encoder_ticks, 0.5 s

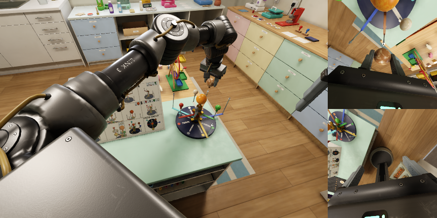R joints 156 10 -133 109 -41 52 -173, 441 -120 471, 0 0 -100, 0 -100 0, 110. L joints 98 7 -117 39 -65 18 121, 751 209 214, 26 -3 -97, 12 99 0, 44. Torso joints 748. Base. Head 36 48. Camera 114 46 682, 54 39 -74, 59 -81 0
3821,2156,531,3290,1578,2645,85,110,3159,2130,718,2491,1307,2249,3422,44,748,0,0,2048,2458,2595

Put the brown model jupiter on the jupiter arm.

3820,2156,531,3290,1578,2645,85,110,3156,2132,718,2492,1309,2247,3421,34,748,0,0,2048,2458,2595
